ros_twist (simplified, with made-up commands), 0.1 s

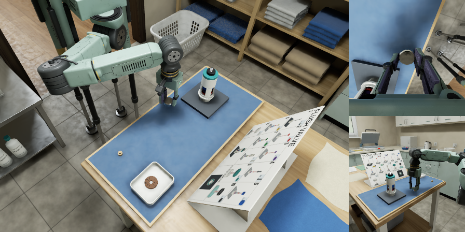R 589 33 64, 0 0 -100, -93 -38 0, 38. Base. Camera 1074 -384 804, -44 41 -80, 64 77 5

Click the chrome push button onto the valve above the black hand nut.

twist: {linear: {x: 0.037, y: 0.096, z: 0.197}, angular: {x: 0.00, y: 0.00, z: 0.00}}
gripper: {position: 0.029}
cmd_vel: {linear: {x: 0.000, y: 0.000}, angular: {z: 0.00}}
